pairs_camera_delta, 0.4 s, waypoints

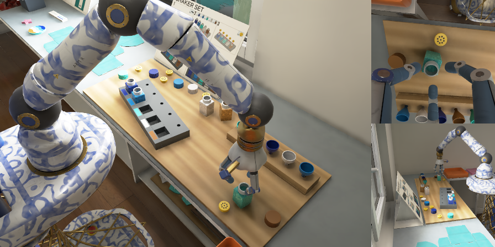R 153 153 827, 3 72 69, -29 -66 70, 47, tips 0 -32 146, 28 16 146, -27 15 146. Base. Camera 798, -2 -72 -69

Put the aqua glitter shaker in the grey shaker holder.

position x=+6 y=+18 z=+17 grip=-1 thumb thumb_x=+0 thumb_y=+0 thumb_z=+0 index index_x=-1 index_y=+0 index_z=+0 middle middle_x=+0 middle_y=+0 middle_z=+0 | base forward=+0 left=+0 turn_left=+0.0
